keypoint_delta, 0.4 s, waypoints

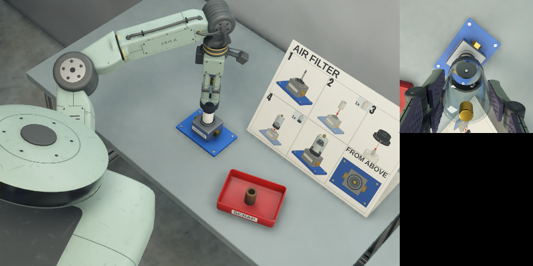R 106 1300 1210, 0 100 0, 10 0 100, 49. Base. Camera 2341, 5 78 63, 100 -6 0

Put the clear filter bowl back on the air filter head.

R500550500501501509500501491 B500500500
